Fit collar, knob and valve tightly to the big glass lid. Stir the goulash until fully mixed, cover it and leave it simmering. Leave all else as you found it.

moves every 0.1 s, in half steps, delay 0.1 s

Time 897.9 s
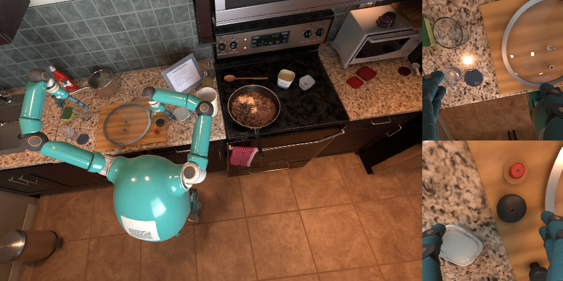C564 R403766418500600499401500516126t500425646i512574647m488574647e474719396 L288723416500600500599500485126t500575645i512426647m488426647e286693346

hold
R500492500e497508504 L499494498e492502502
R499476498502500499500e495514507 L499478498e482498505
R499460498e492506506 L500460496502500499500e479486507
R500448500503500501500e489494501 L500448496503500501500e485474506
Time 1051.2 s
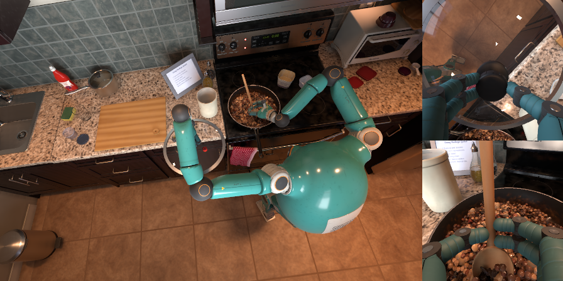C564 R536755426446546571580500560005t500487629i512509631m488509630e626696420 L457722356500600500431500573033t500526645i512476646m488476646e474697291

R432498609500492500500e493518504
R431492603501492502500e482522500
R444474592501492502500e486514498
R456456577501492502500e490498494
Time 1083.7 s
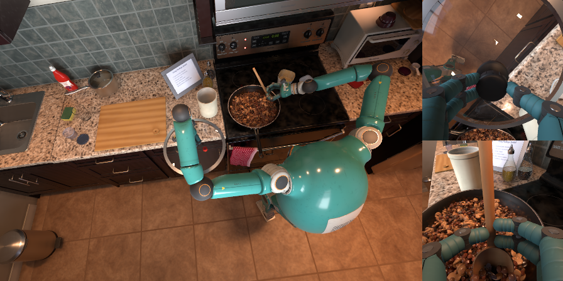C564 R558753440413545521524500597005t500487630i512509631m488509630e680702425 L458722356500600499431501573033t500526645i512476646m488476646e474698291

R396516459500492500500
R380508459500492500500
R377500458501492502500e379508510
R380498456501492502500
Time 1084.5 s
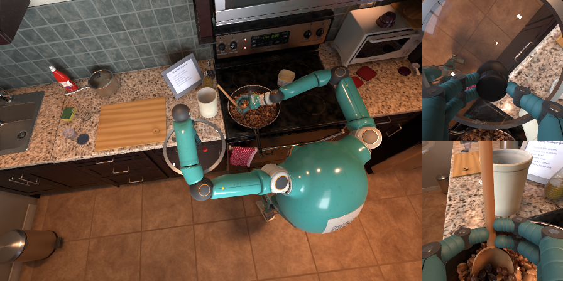C564 R511751422412546510512500599005t500487630i512509631m488509630e634702425 L457722356500600500431500573033t500526645i512476646m488476646e474697291

R440504484500494500500e435494475
R475532508500494500500e472516494
R514544536499492503500e511526512
R559538557499492503500
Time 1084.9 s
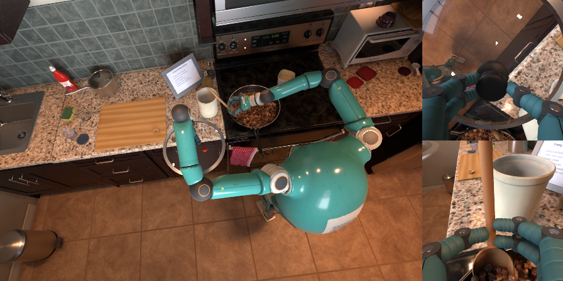C564 R504756423411545505506501600005t500487630i512509631m488509630e627703422 L457722356500600500431500573033t500526645i512476646m488476646e474698291

R588514570500492500500
R600502572500492500500
R599490566500494500500
R593466549500500500500
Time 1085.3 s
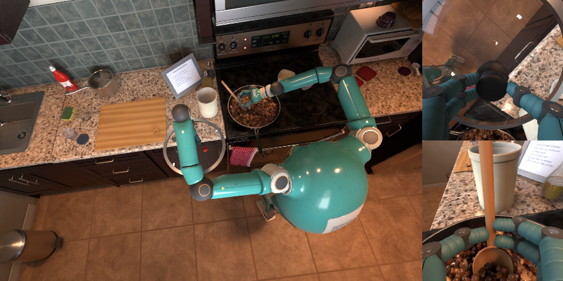C564 R521758437411545501501500600005t500487630i512509631m488509630e639700425 L457722356500600500431500573033t500526645i512476646m488476646e474698291

R590440530500506500500
R604434518499508498500
R618444511499506498500
R615484506500506500500
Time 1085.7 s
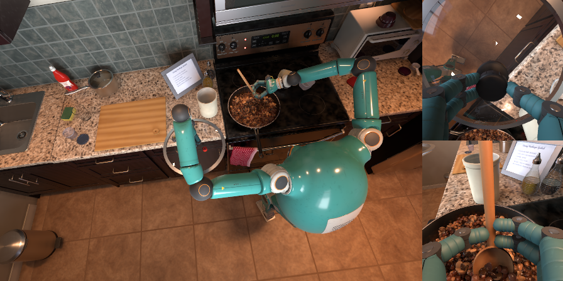C564 R547744444411545505506500600005t500487630i512509631m488509630e663684420 L457722356500600500431500573033t500526645i512476646m488476646e474698291

R594526499500506500500
R545552486499508498500
R490554472500508500500
R439540460500506500500e477594543
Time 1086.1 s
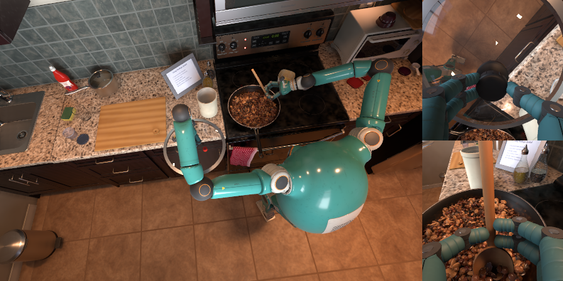C564 R557753441411545510511501599005t500487629i512509631m488509630e677696424 L458722356500600500431500573033t500526645i512476646m488476646e474698291

R403518456502506499500e427568538
R385502451502508499500e400550529
R383498452501508502500e390542518
R382498455501508502500e382532507
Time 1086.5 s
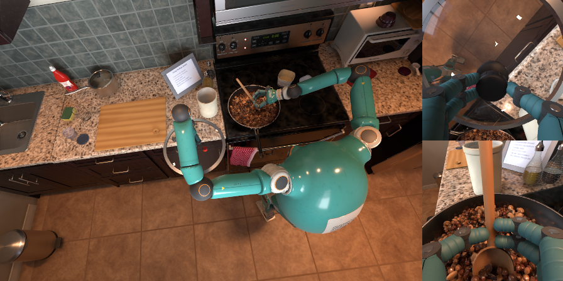C564 R534755431412546515517500599005t500487629i512509631m488509630e658708430 L457722356500600500431500573033t500526645i512476646m488476646e474698291

R380492463501508502500e377520493
R381476496498508501500e383492477
R389460533500508500500e394466465
R408476557501508502500e409474464
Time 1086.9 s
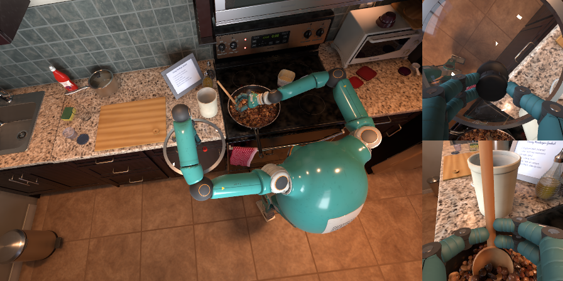C564 R508751430413546520523501597005t500487629i512509631m488509630e632706425 L457722356500600500431500573033t500526645i512476646m488476646e474697291

R434504563501508502500
R483528554501508502500
R534544539501508502500
R584536528500508500500
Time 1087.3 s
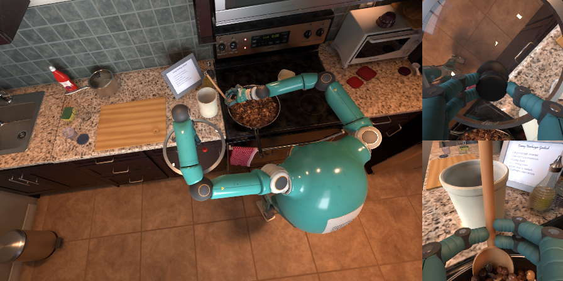C564 R501755440414546524527500596005t500487629i512509631m488509630e623707422 L457722356500600500431500573033t500526645i512476646m488476646e474698291

R615514517500508500500
R626500514501508502500e621508530
R624494508500508500500e616496516
R606466492500508500500e601474504
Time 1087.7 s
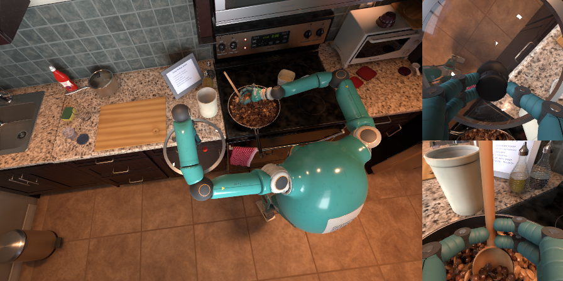C564 R525757444416545530534500594005t500487629i512509631m488509630e644713430 L457722356500600500431500573033t500526645i512476646m488476646e474698291

R594442472500506500500e588454493
R596434451499506498500e590446483
R598438441499508498500e585452477
R564466458e554472483
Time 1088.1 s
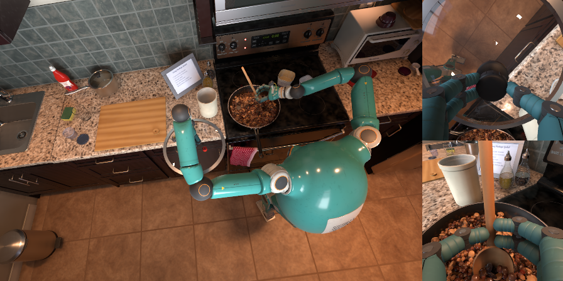C564 R547745437418545535539501592005t500487629i512509631m488509630e666706429 L457722356500600500431500573033t500526645i512476646m488476646e474698291

R521490485
hold
hold
hold
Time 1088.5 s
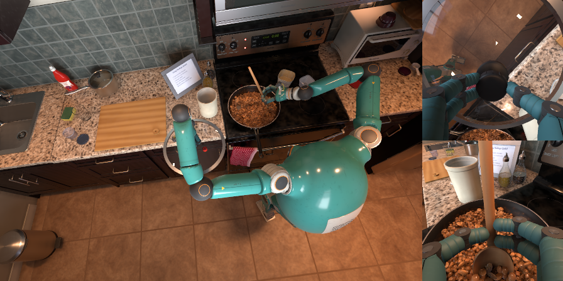C564 R552743434418545535540501592005t500487629i512509631m488509630e673702427 L457722356500600499431501573033t500526645i512476646m488476646e474698291

hold
hold
hold
R531520477502502499500
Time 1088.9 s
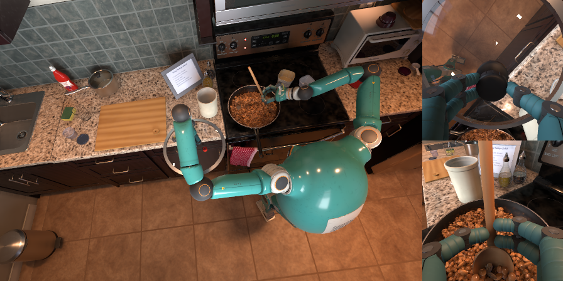C564 R552743434418545535540501592005t500487629i512509631m488509630e673702427 L457722356500600500431500573033t500526645i512476646m488476646e474698291

R555540454502506499500
R527552461500508500500
R476552483500508500500e447542520
R423540508500506500500e410532522
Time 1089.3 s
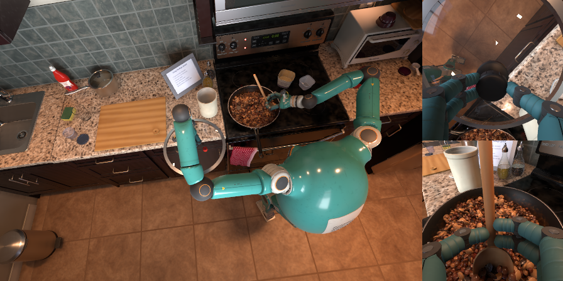C564 R558752427420546539544500590005t500487629i512509631m488509630e676708428 L458722356500600500431500573033t500526645i512476646m488476646e474698291

R390518527500506500500e387518513
R380504533500508500500e380510503
R380500533501508502500e380508494
R377498536501508502500e384508485
